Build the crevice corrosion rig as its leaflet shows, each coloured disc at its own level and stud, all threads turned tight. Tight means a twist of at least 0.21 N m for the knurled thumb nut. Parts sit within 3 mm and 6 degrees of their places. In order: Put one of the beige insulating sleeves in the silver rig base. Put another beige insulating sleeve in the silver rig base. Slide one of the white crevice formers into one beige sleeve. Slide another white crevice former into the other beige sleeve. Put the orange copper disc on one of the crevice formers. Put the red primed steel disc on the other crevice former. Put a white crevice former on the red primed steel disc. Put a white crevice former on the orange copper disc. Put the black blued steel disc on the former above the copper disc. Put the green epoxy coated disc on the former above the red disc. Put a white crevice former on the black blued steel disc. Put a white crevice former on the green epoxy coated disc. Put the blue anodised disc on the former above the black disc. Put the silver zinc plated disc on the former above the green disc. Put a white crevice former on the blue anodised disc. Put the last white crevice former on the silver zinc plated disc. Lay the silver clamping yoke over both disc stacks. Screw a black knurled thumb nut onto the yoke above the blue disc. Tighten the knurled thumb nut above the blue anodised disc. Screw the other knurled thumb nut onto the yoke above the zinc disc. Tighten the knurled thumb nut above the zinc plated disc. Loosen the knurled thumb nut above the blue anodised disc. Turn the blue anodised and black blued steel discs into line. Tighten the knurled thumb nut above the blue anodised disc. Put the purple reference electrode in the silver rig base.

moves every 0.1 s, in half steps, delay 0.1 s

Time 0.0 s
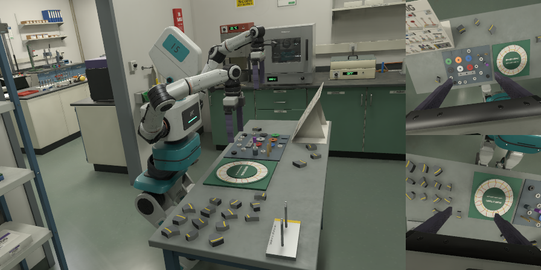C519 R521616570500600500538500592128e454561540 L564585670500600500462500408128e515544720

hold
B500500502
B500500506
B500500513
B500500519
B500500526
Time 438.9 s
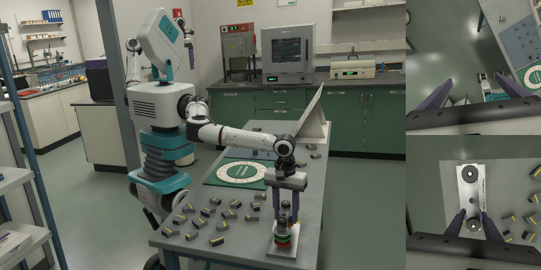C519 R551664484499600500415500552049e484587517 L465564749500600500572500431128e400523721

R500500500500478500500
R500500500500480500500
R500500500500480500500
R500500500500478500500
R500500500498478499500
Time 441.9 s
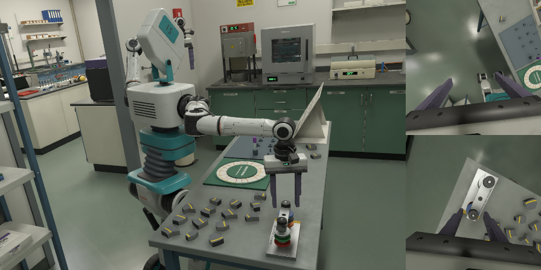C519 R551650484500600500400500508062e484581518 L465564749500600500572500431128e400523721

hold
hold
R502500501500500500491
hold
R500500500499500502491
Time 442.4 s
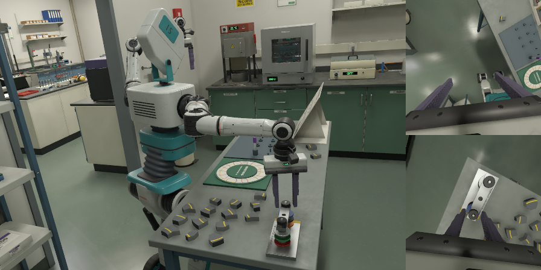C519 R551650484500600500400500508047e484582518 L465564749500600500572500431128e400523721

hold
R500500500500500500491
hold
R500500500500500500491
hold
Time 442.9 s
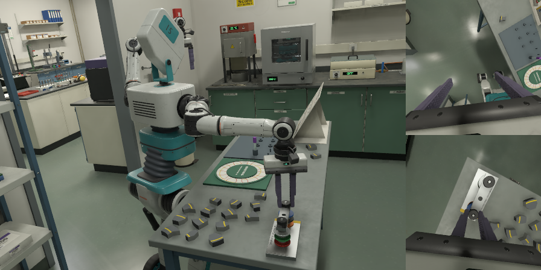C519 R551650484500600500400500508028e484581518 L464564749500600500572500431128e400523721

hold
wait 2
R500500500500518500500
R500500500500538500500
R500500500500546500500
R500500500500546500500
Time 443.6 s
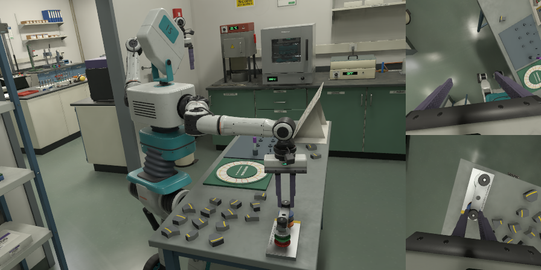C519 R551650484500600500405500531028e484581518 L464564749500600500572500431128e400523721

R500500500500546500500e500500500
R500500500500542500500
R500500500498526499500
R500500500498510499500
hold
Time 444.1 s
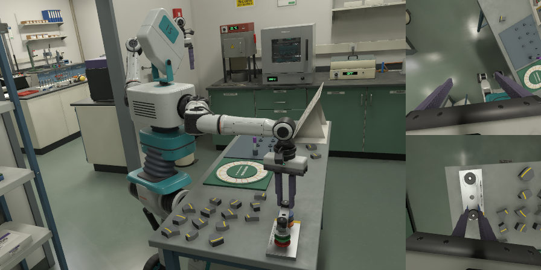C519 R551650484500600500417500556028e484580518 L465564749500600500572500431128e400523721

hold
R500500500500522500500
R500500500500540500500
R500500500500528500500
R500500500500510500500
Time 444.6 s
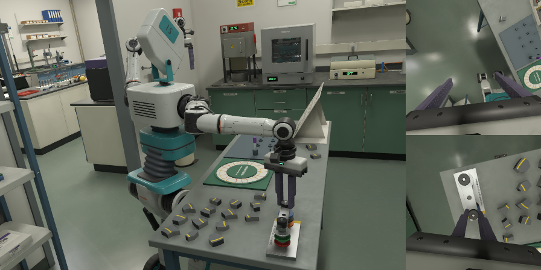C519 R551650484500600500429500570028e484580518 L465564749500600500572500431128e400523721

hold
hold
R500500500500522500500e498508499
R500500500500540500500
R500500500500530500500
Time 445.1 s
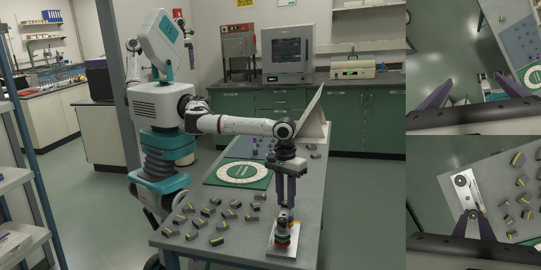C519 R551650484500600500438500578028e484580518 L465564749500600500572500431128e400523721

hold
hold
R500500500500520500500
R500500500498540499500
R500500500498546499500
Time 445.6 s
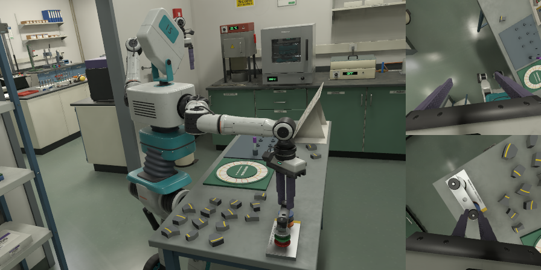C519 R551650484500600500453500588028e484580518 L464564749500600500572500431128e400523721

R500500500500544500500
R500500500500528500500
hold
hold
R500500500500452500500e498508499
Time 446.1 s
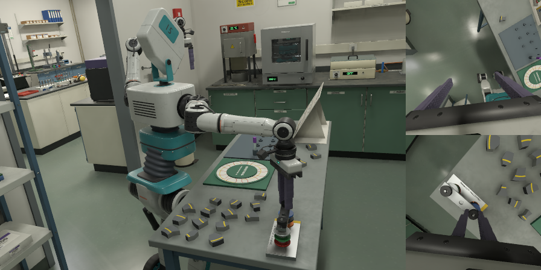C519 R551650484500600500477500597028e484579518 L464564749500600500572500431128e400523721

R500500500500402500500
R500500500500386500500
R500500500500384500500e501510498
R500500500500384500500
R500500500500384500500
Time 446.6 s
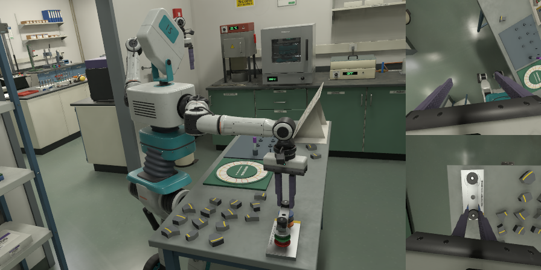C519 R551650484500600500405500531028e484581518 L464564749500600500572500431128e400523721

R500500500500384500500e498506499
R500500500500384500500
R500500500502386501500e504506499
R500500500502386501500
R500500500500384500500e505508497
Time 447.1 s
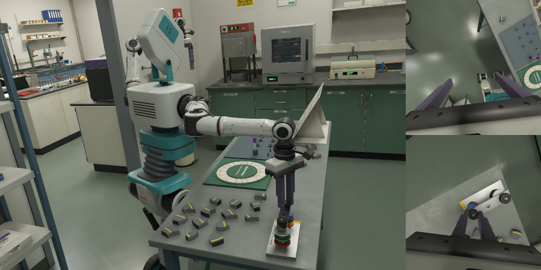C519 R551650484500600500422500438028e484582518 L464564749500600500572500431128e400523721

R500500500500384500500
R500500500500386500500
R500500500500386500500e503508499
R500500500500384500500
R500500500500384500500
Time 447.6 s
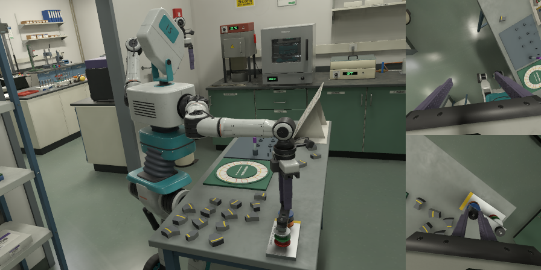C519 R551650484500600500520500402028e484583517 L465564749500600500572500431128e400523721

R500500500500386500500e500502500
R500500500499386502500
R500500500499386502500
R500500500500384500500e503504499
R500500500500384500500
